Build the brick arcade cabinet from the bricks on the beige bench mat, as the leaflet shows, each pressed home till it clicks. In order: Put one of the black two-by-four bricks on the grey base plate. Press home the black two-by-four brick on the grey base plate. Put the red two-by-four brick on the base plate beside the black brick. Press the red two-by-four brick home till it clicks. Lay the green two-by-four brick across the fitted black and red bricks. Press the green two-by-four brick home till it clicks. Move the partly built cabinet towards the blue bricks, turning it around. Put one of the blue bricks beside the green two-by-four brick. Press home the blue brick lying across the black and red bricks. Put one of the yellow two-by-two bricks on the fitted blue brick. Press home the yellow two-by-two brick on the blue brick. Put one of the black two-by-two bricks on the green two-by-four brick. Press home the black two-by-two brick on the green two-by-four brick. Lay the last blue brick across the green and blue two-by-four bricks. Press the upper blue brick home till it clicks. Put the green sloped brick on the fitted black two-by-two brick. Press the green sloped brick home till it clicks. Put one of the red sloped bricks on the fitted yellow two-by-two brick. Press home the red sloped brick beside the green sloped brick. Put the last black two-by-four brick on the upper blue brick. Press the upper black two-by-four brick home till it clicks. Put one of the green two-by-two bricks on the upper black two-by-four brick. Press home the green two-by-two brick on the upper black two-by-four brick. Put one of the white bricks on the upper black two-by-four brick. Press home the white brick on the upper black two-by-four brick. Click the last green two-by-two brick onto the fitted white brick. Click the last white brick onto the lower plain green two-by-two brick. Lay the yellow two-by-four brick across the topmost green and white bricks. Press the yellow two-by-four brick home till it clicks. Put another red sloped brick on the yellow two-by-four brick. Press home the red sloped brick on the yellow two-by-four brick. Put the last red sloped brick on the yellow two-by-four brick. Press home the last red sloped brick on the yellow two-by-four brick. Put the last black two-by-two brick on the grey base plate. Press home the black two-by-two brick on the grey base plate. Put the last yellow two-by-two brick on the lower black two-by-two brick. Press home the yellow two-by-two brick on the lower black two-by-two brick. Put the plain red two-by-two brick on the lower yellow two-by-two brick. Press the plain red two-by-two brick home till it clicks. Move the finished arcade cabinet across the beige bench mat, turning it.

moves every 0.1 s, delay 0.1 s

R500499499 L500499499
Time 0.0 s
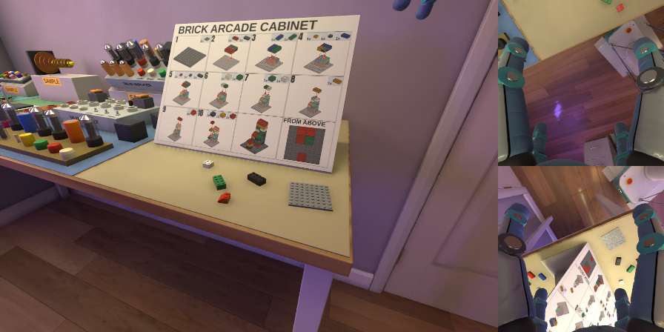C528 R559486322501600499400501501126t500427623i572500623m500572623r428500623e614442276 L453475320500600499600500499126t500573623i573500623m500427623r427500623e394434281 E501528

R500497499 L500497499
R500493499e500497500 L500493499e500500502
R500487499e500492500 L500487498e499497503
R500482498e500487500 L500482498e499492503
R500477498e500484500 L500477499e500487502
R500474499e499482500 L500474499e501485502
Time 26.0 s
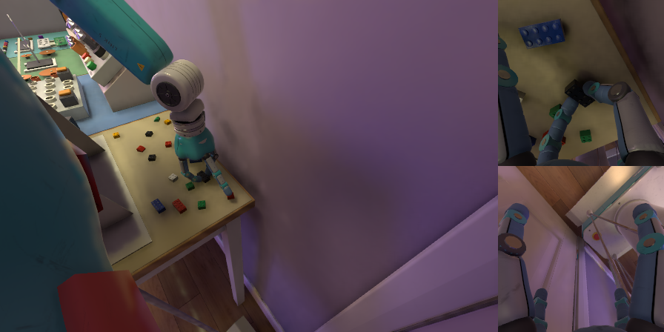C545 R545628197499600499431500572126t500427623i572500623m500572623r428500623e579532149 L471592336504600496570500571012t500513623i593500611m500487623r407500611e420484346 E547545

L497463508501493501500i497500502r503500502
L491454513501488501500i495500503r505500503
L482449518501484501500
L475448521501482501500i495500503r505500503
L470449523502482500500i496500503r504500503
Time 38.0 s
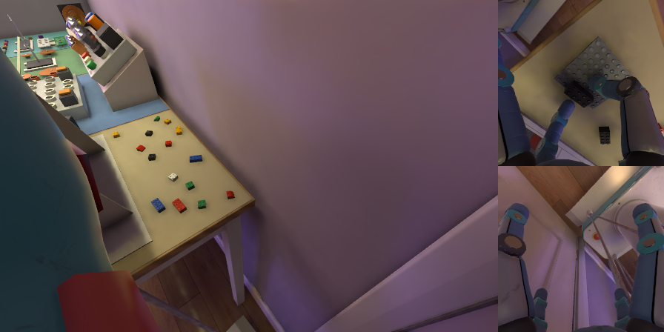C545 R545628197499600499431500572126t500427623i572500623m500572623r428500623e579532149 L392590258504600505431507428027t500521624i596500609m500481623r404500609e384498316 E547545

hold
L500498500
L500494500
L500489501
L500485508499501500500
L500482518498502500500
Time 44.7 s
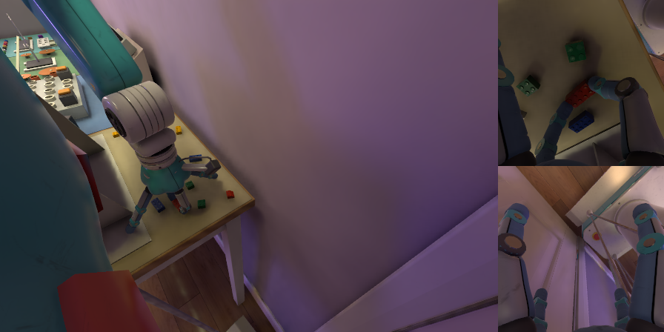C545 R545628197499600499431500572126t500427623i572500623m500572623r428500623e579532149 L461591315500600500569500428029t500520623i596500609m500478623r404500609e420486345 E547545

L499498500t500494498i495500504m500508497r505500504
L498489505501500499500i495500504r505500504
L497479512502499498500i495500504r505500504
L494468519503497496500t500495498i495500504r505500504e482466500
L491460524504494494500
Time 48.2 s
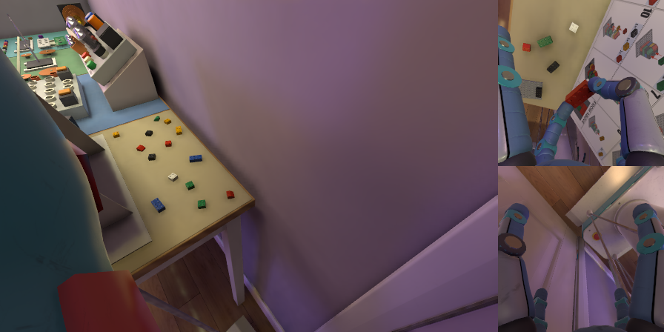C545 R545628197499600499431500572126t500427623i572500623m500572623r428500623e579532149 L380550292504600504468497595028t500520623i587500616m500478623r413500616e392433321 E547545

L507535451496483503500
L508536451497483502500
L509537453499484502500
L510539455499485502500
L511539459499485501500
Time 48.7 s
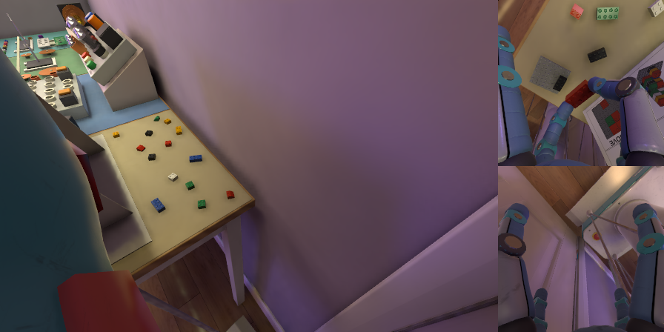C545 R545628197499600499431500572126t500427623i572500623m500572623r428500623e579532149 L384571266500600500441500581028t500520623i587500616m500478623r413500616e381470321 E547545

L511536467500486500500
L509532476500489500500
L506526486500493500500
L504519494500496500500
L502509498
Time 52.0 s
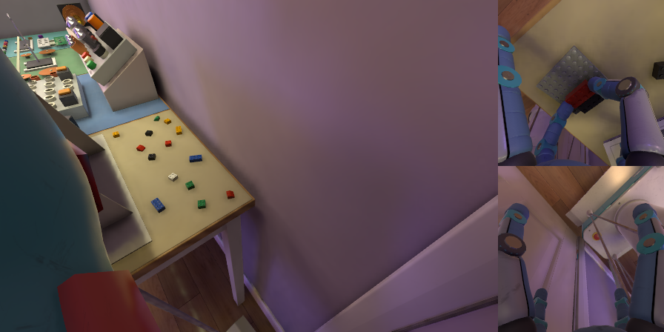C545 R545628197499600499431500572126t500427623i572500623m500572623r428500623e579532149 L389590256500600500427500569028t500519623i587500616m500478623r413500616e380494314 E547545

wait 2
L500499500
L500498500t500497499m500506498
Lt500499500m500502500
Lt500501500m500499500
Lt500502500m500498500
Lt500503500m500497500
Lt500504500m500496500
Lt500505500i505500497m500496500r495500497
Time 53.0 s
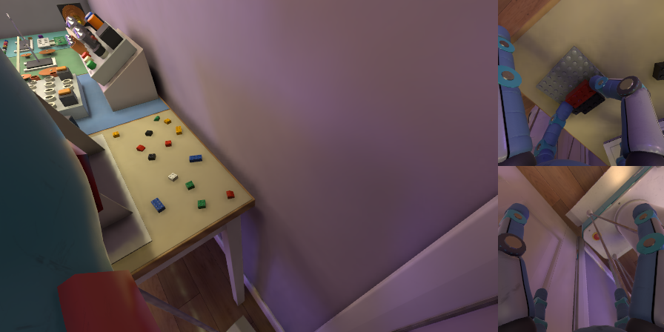C545 R545628197499600499431500572126t500427623i572500623m500572623r428500623e579532149 L389590256500600500427500569033t500523624i587500616m500476623r413500616e380494314 E547545

Li507500495r493500495
Lt500503500
Lr495500495
L500498500i504500496r496500496
L500493500499500499500
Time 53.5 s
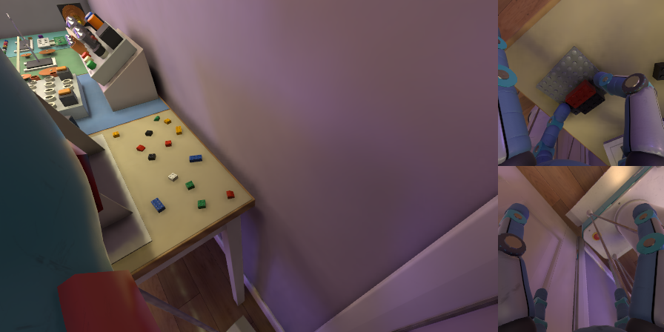C545 R545628197499600499431500572126t500427623i572500623m500572623r428500623e579532149 L389590256500600500427500569041t500527624i593500612m500473623r407500611e380494314 E547545

L498488502498500498500
L491490508497500497500i502500498
L486495513497500497500
L488500511498500497500r499500500
L494504505
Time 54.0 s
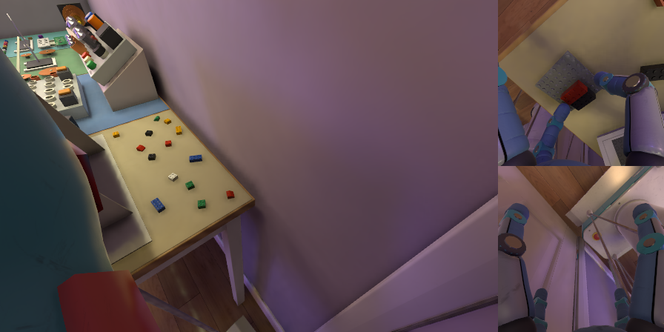C545 R545628197499600499431500572126t500427623i572500623m500572623r428500623e579532149 L385587260504600496427505568042t500528624i596500608m500473623r404500609e380486317 E547545

L498507501499500499500
L501508501
L501509501
L501511502m500497502
L501512503m500495503
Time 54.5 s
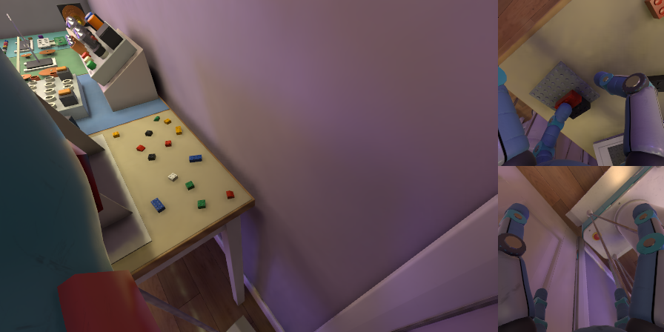C545 R545628197499600499431500572126t500427623i572500623m500572623r428500623e579532149 L385590260506600494427509568038t500528624i596500608m500477620r404500608e379487316 E547545

L500513504m500493504
Lm500491506
Lm500490507
Lm500489508
Lm500488509
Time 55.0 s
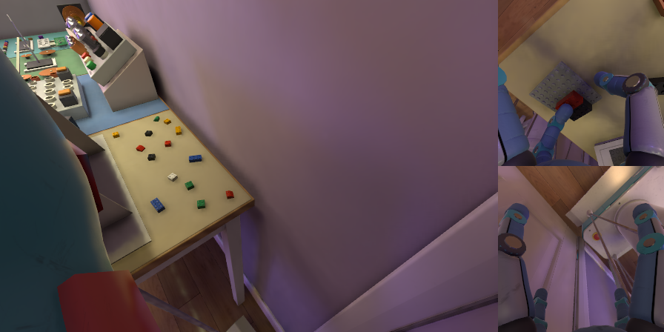C545 R545628197499600499431500572126t500427623i572500623m500572623r428500623e579532149 L385591260507599492427510568037t500528624i596500608m500477618r404500608e379487316 E547545

L499509505m500487509
L496499507m500485509
L492489509503501502500m500484509
L492485511503506501500
L491485512502513501500t500499500m500501500
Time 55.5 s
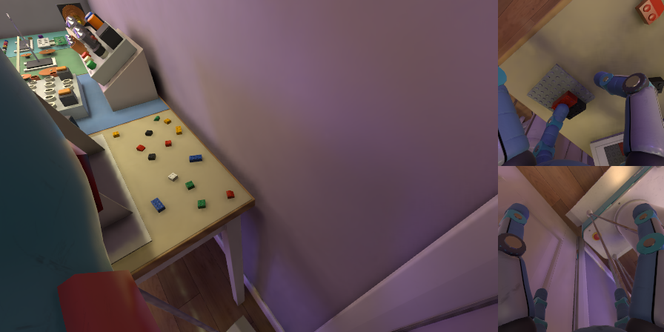C545 R545628197499600499431500572126t500427623i572500623m500572623r428500623e580532149 L383587262506600494428508569050t500528624i596500608m500464628r404500608e380482318 E547545

L487490519502521502500m500509496
L483494525502527502500m500511495e507486511
L480497528502531501500e508488511
L481499528502531501500
L481501526503531501500
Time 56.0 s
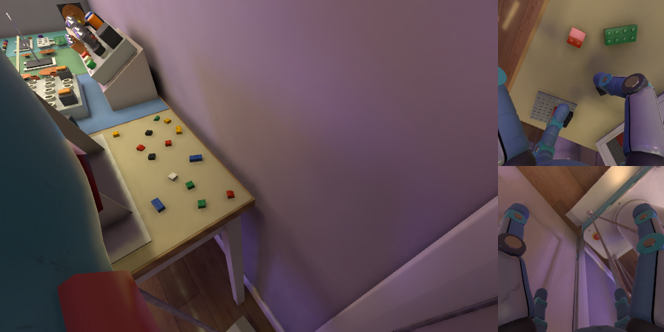C545 R545628197499600499431500572126t500427623i572500623m500572623r428500623e579532149 L374584275502600496467504594041t500527623i596500608m500473624r404500608e382474323 E547545

L482504524503531501500
L486506519502528500500
L490506514502523500500
L495503507501514500500
hold
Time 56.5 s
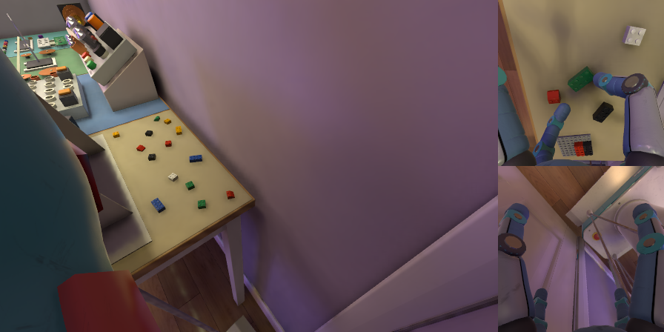C545 R545628197499600499431500572126t500427623i572500623m500572623r428500623e579532149 L367587285500600500517500599040t500527624i596500608m500473623r404500608e383474324 E547545

L500499500
hold
L500500500
L500505500
L500510500
L500511500
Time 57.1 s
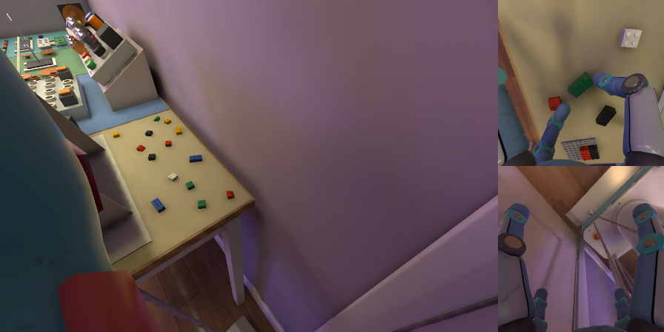C545 R545628197499600499431500572126t500427623i572500623m500572623r428500623e579532149 L367588285500600500518500598040t500527624i596500608m500473623r404500608e383476324 E547545

L500509500t500495500m500505500
Lt500494500
Lt500494500m500506500
Lt500494500m500506500
Lt500497499m500503499
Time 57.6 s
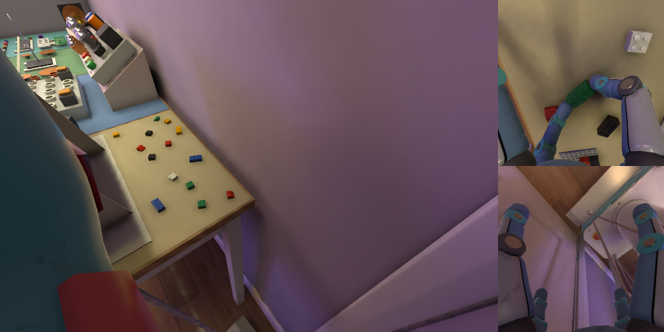C545 R545628197499600499431500572126t500427623i572500623m500572623r428500623e579532149 L367592285500600500518500598030t500521624i596500608m500478624r404500608e383479323 E547545

Lt500495497i498500502m500508496r503500502
L500498499i497500503r505500504
L503491496500501500500t500494498i495500504m500509497r505500504
L507483491500504500500i495500504m500508498r505500504
L517480480500510500500i495500504r505500504
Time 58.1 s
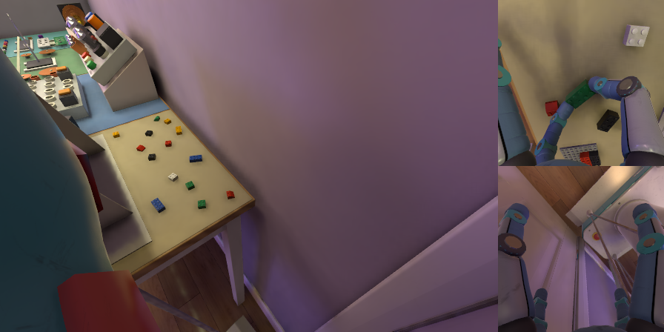C545 R545628197499600499431500572126t500427623i572500623m500572623r428500623e579532149 L368588284500600500521500598028t500520623i592500612m500479623r409500612e383476324 E547545

L527483469500516500500i495500504r505500504
L534490462501519500500i494500504r506500504e503520500
L536495458500521500500e501530494
L534500461500521501500i496500503r502500501e498532489
L529504466500520500500i497500502r502500501
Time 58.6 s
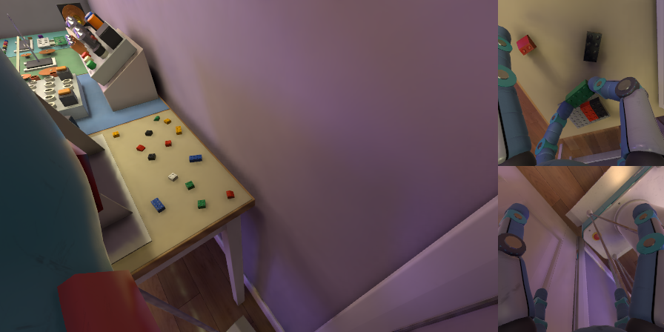C545 R545628197499600499431500572126t500427623i572500623m500572623r428500623e579532149 L385584264499600500553500585028t500520624i585500617m500479624r416500617e383486321 E547545

L522506475500517500500
L514506483500513500500
L507504492500508500500
hold
hold
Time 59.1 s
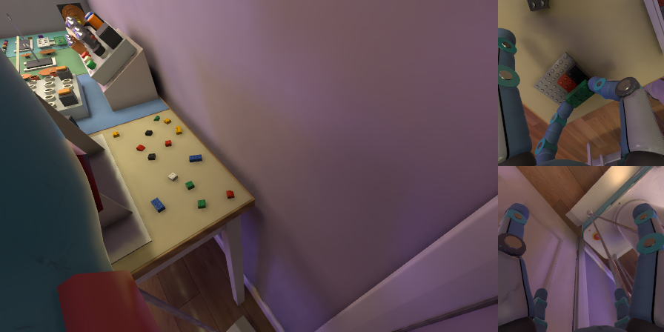C545 R545628197499600499431500572126t500427623i572500623m500572623r428500623e579532149 L393586256500600500569500572028t500520624i583500618m500479624r416500618e385496318 E547545

hold
hold
L501502500
L501505500500499499500
L501505500
L500502500499500500500
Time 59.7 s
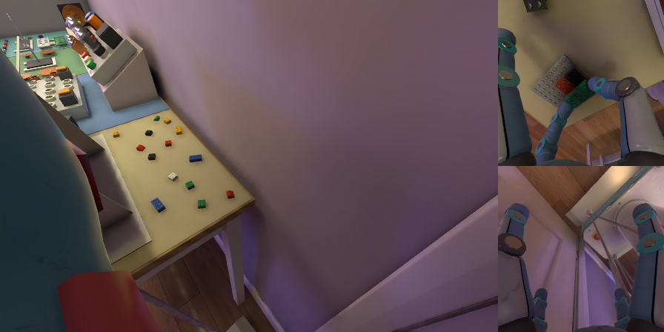C545 R545628197499600499431500572126t500427623i572500623m500572623r428500623e579532149 L393588256500600500568500573028t500520624i583500618m500479624r416500618e385497318 E547545

L500501500
hold
hold
L500498500
L500496500
L500497499
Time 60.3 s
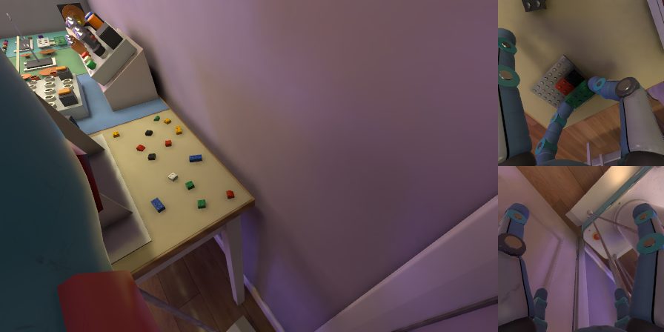C545 R545628197499600499431500572126t500427623i572500623m500572623r428500623e579532149 L393588256500600499568500573028t500520624i583500618m500479624r416500618e385496318 E547545

hold
L500501500
L500502500
L500501500
hold
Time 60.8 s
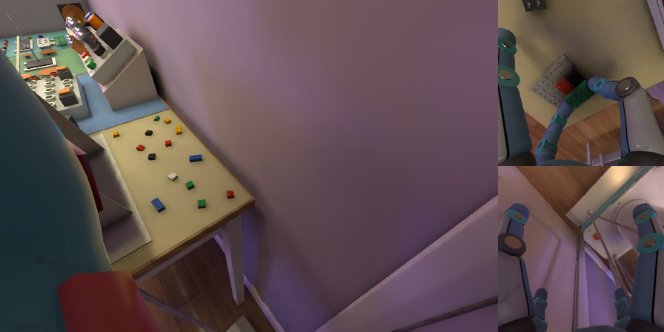C545 R545628197499600499431500572126t500427623i572500623m500572623r428500623e579532149 L393588256500600499568500573028t500520624i583500618m500479624r416500618e385497318 E547545

hold
L500499500
L500497500
hold
L499499500
L499501500
L500502500
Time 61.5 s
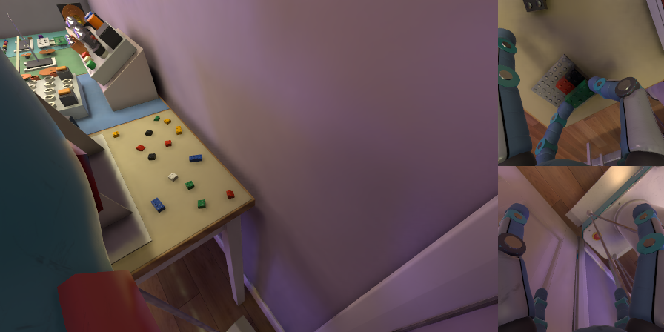C545 R545628197499600499431500572126t500427623i572500623m500572623r428500623e579532149 L393588256500600499568500573028t500520624i583500618m500479624r416500618e385497318 E547545

L500501500
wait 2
L500499500
Lt500496498m500507497
L500499500t500499499m500502499
Lt500501500m500499500
Lt500502500m500498500
Lt500503500m500497500
Lt500504500m500496500
Lt500506500i506500496m500495500r494500496
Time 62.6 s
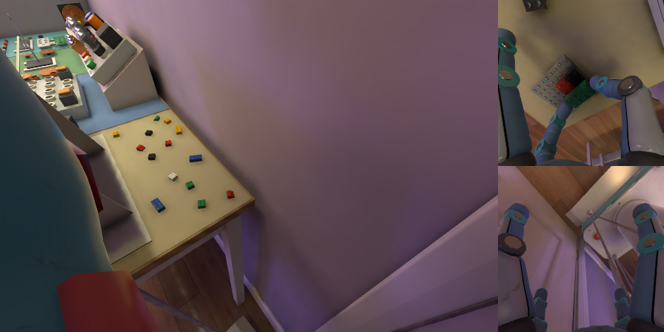C545 R545628197499600499431500572126t500427623i572500623m500572623r428500623e579532149 L393588256500600499568500573034t500523623i583500618m500476624r416500618e385497318 E547545

Li510500493r491500494
Li511500492r490500493
Li508500494r492500494
L500498500i505500496
L500493500500500501500
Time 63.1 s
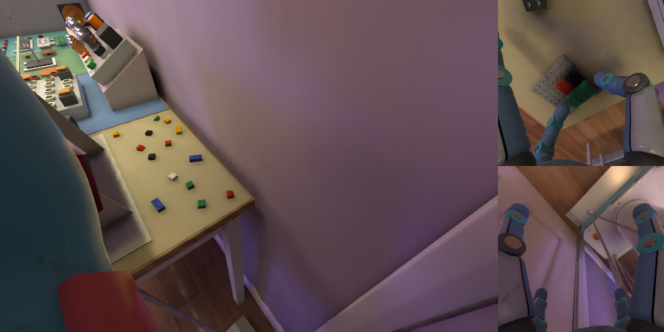C545 R545628197499600499431500572126t500427623i572500623m500572623r428500623e579532149 L393588256500600499568500573043t500528624i594500610m500472624r405500610e385497318 E547545

L501488502499500502500i502500498r498500498
L508489509498500503500r499500499
L514494514497500503500
L512500512497500502500
L506504506
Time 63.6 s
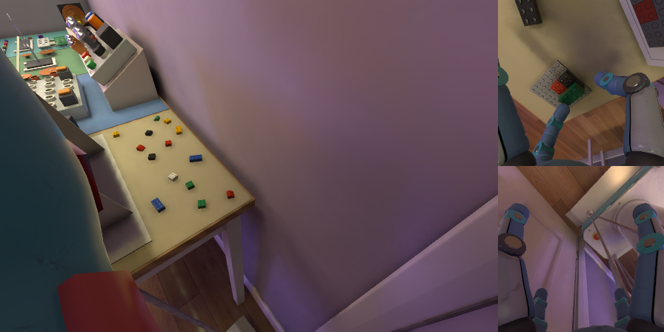C545 R545628197499600499431500572126t500427623i572500623m500572623r428500623e579532149 L397585260496600495568506573043t500528624i596500608m500472624r404500609e387492323 E547545

L501507502
L499509500
L499510500m500499500
L500512502
L500513503m500495503
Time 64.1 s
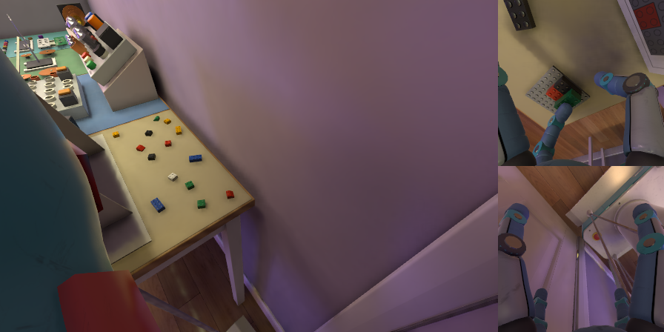C545 R545628197499600499431500572126t500427623i572500623m500572623r428500623e579532149 L396588260494600493568509573038t500528624i596500608m500477619r404500609e388494323 E547545

L500513504m500493505
Lm500491507
L502512506m500489508
Lm500487509
Lm500486510
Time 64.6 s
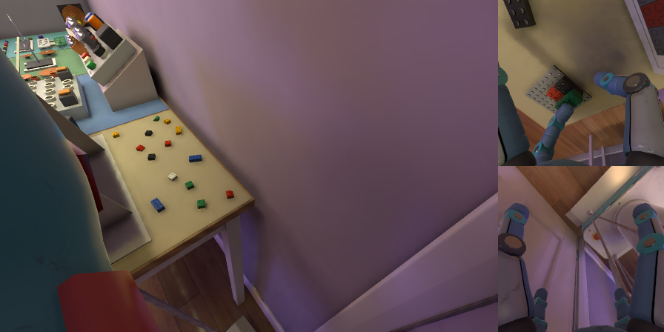C545 R545628197499600499431500572126t500427623i572500623m500572623r428500623e579532149 L396588260493599492568510573036t500528623i596500608m500479618r404500609e388494323 E547545

L502510506m500484510
L506500508m500483510
L508490508m500482509e501494504
L496491497504500497500m500485505
L483496485505500496500m500497500
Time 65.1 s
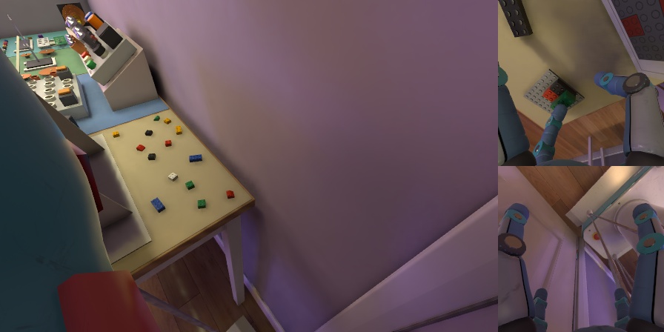C545 R545628197499600499431500572126t500427623i572500623m500572623r428500623e579532149 L397585261496600495568507573052t500528623i596500608m500462628r404500609e388492323 E547545

L483502484504500496500m500508496
L489507490503500497500m500511496
L495510497m500508496
L499510499
Lm500502499
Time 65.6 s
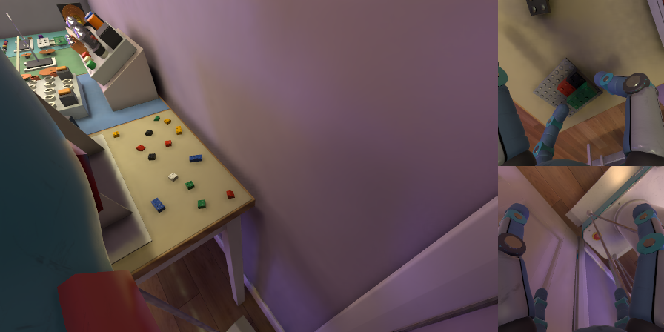C545 R545628197499600499431500572126t500427623i572500623m500572623r428500623e579532149 L392589257500600500568500573043t500528624i596500608m500472624r404500609e385497318 E547545

L500501500
hold
Lt500494500m500505500
hold
Lt500494500m500506500
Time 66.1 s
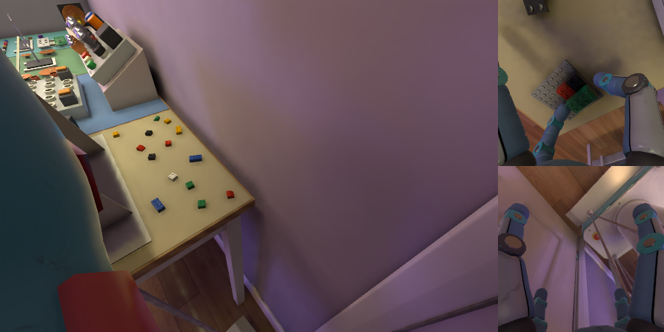C545 R545628197499600499431500572126t500427623i572500623m500572623r428500623e579532149 L392590257500600500568501573035t500524624i596500608m500475623r404500609e385497318 E547545

Lt500494500m500506500
Lt500495500m500506500
Lt500496498i499500501m500506498
Lt500491495i497500503m500513493r504500503
Lt500487493i495500504m500519490r505500504
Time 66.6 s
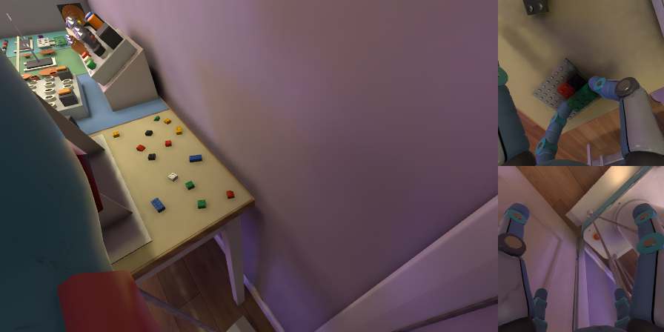C545 R545628197499600499431500572126t500427623i572500623m500572623r428500623e579532149 L392589257500600500568501573028t500520623i596500609m500479623r405500609e385497318 E547545

L500498500i495500504m500519490r505500504
L500495500i495500504r505500504
L499492500t500487494i495500504r505500504
L499490500i495500504r506500504
L500491500i494500504r506500504
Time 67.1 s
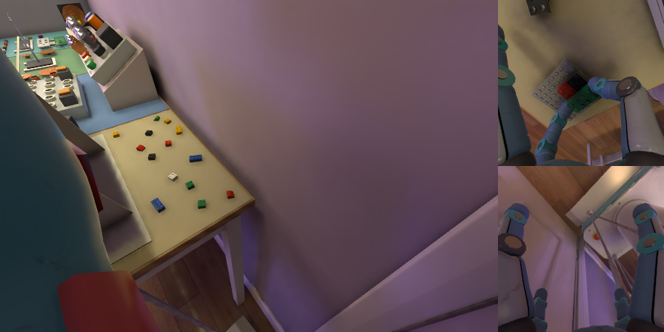C545 R545628197499600499431500572126t500427623i572500623m500572623r428500623e579532149 L392587257500600500568500573026t500520623i588500615m500480623r412500615e384495318 E547545

Li494500504r506500504
L500498499i494500503r506500503
Li495500503r506500503
hold
L500498501i495500502r505500502
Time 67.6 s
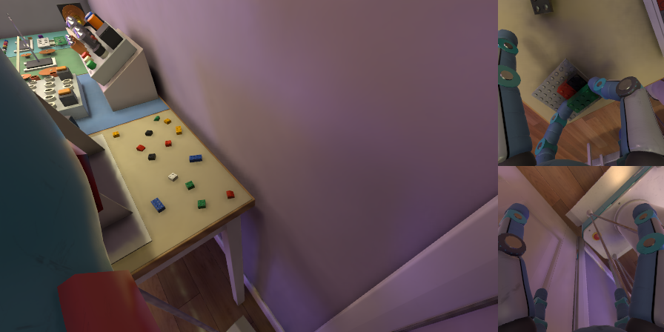C545 R545628197499600499431500572126t500427623i572500623m500572623r428500623e579532149 L392586257500600500568501573026t500520623i581500620m500480623r421500620e384495318 E547545

L498490503499499500500
L495480507498497500500
L491469515497491501500i498500501
L487462523495485502500
L484458532493482503500
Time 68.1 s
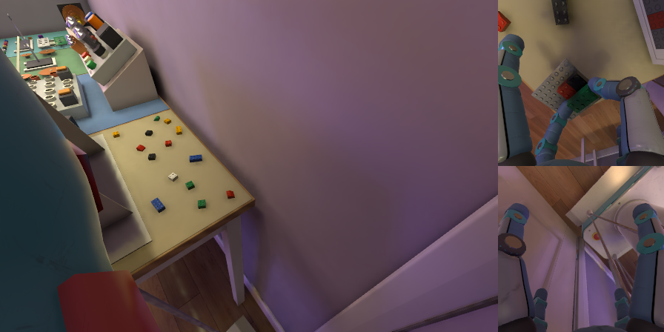C545 R545628197499600499431500572126t500427623i572500623m500572623r428500623e579532149 L388574263498600495558505581026t500520623i576500622m500480623r424500621e383476323 E547545

L483458540492480504500
L482458545492479505500
L482459547492478505500
L483461549492478506500
L483462550493477506500
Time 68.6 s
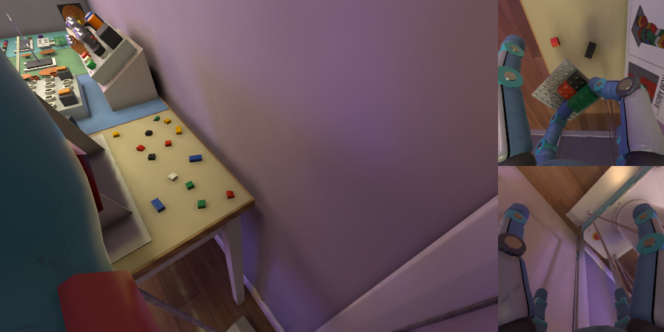C545 R545628197499600499431500572126t500427623i572500623m500572623r428500623e579532149 L379552287494598479521522595026t500520623i575500622m500480623r424500621e391431318 E547545

L486463550495476505500
L489464550497475504500
L491465552500474503500
L493466554502473503500
L497468554504471501500
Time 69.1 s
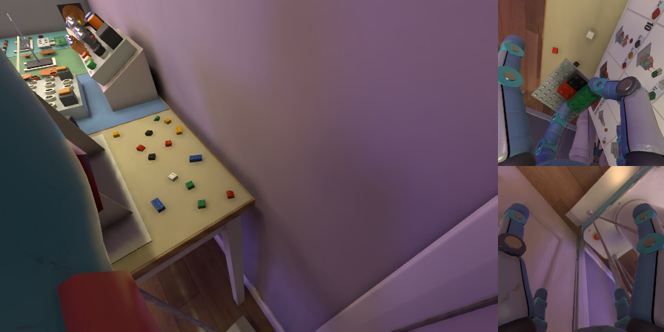C545 R545628197499600499431500572126t500427623i572500623m500572623r428500623e579532149 L373533315499597474473525593026t500520623i575500622m500480623r424500621e394416305 E547545

L500469553506468499500
L503471552508467497500
L507474549509466496500
L512478545510465493500
L516482541511465491500
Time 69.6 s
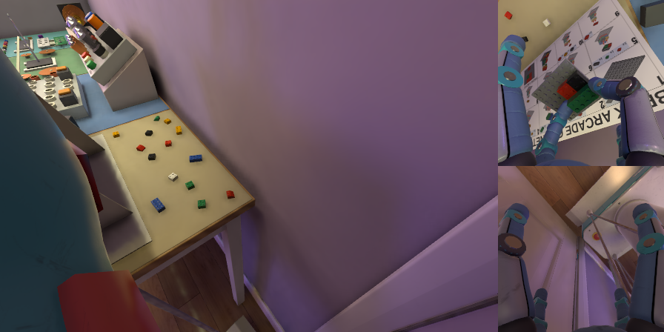C545 R545628197499600499431500572126t500427623i572500623m500572623r428500623e579532149 L376518344516598494423517562026t500520623i575500622m500480623r424500621e394414303 E547545

L520486536510465489500
L523490531509465487500
L527495526507466485500
L531500521505467484500
L535505515502467484500
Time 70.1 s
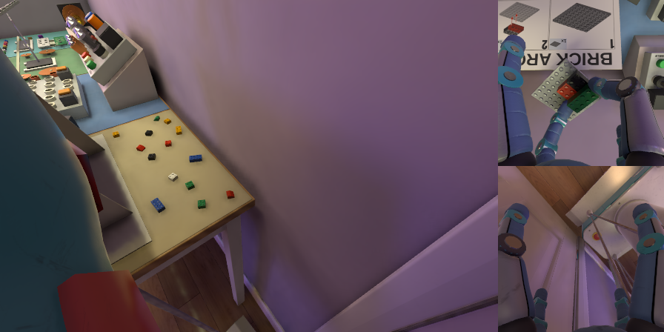C545 R545628197499600499431500572126t500427623i572500623m500572623r428500623e579532149 L390514361534591525406533507026t500520623i575500622m500480623r424500621e393414301 E547545

L537510510499468485500
L540515505496469486500
L542520500494470487500
L545526494491470489500
L546532489487471490500
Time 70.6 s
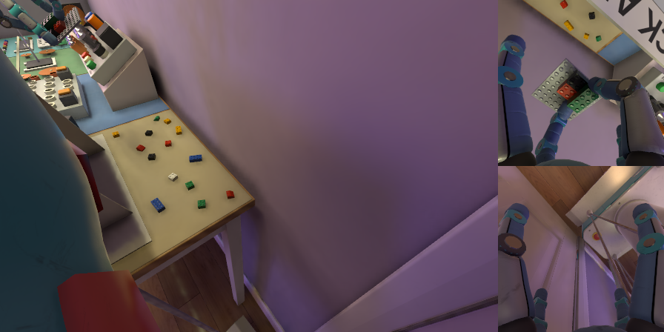C545 R545628197499600499431500572126t500427623i572500623m500572623r428500623e579532149 L413524363536585539429552452026t500520623i575500622m500480623r424500621e391418303 E547545

L544537484485472493500
L542540481484473496500
L538542477483474499500e494539530
L534544475483476502500
L529548474483476504500
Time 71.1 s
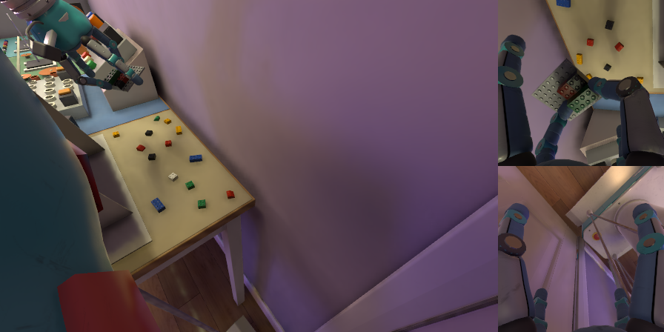C545 R545628197499600499431500572126t500427623i572500623m500572623r428500623e579532149 L435547352525593527468534412026t500520623i575500622m500480623r424500621e388436319 E547545

L524550474483477505500
L516552474484478506500
L509553474486479507500
L500548478488482507500
L493541483490486506500
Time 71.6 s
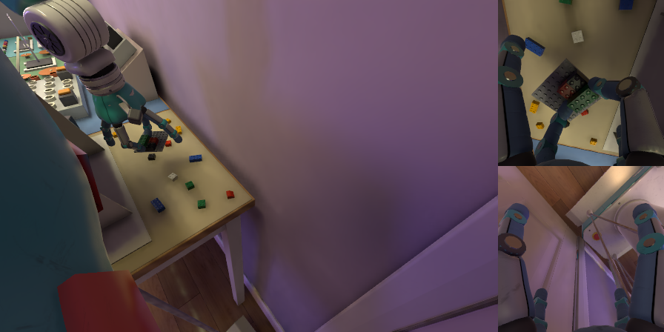C545 R545628197499600499431500572126t500427623i572500623m500572623r428500623e579532149 L442575338507600506504506400026t500520623i575500622m500480623r424500621e400460338 E547545

L489531489493492504500
L488521494496497503500
L492511497
L497503499
hold
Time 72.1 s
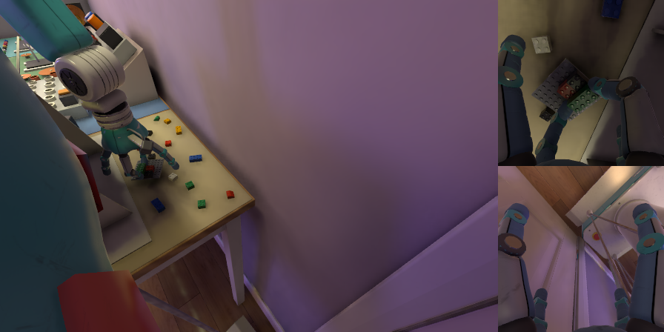C545 R545628197499600499431500572126t500427623i572500623m500572623r428500623e579532149 L437586335501600499512499401026t500520623i575500622m500480623r424500621e403468340 E547545

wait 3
L500503500
L500508500500499500500e505506503
L500509500e506508503
L500506501t500490495m500514494e505507502
Lt500497498m500505498
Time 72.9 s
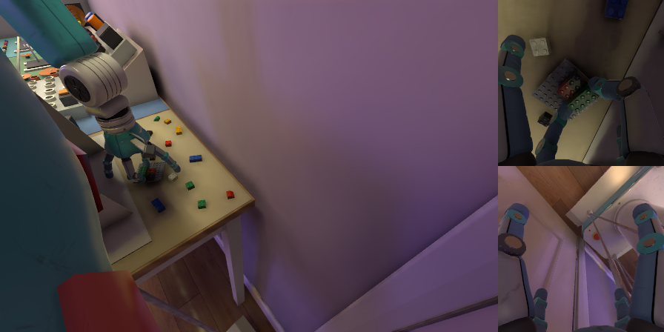C545 R545628197499600499431500572126t500427623i572500623m500572623r428500623e579532149 L437589335502600499512499401026t500520623i575500622m500480623r424500621e405471341 E547545

Lt500501500m500499500
Lt500502500m500498500
Lt500503500m500497500
Lt500504500m500496500
Lt500506500i510500495m500494500r491500495
Li514500492r488500494
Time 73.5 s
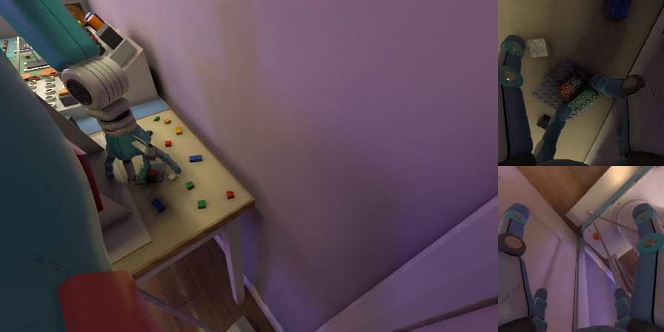C545 R545628197499600499431500572126t500427623i572500623m500572623r428500623e579532149 L437590335501600499512499401037t500525623i577500621m500475623r423500621e405471342 E547545

Lt500505500i514500492m500495500r485500491
Lt500505500i511500492m500495500
Li508500493r491500494
Li504500496m500497500
Li502500498r495500496
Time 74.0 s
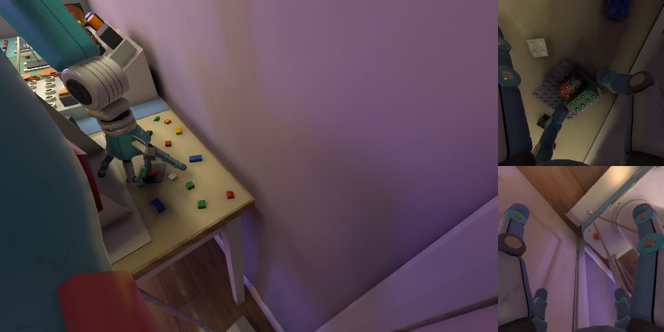C545 R545628197499600499431500572126t500427623i572500623m500572623r428500623e579532149 L437590335501600499512499401050t500532623i591500613m500468623r405500610e405471342 E547545

hold
hold
L500494499
L501488500500501500500i504500497
L505485503500508500500
L510484506500516499500t500496500i506500495m500504500
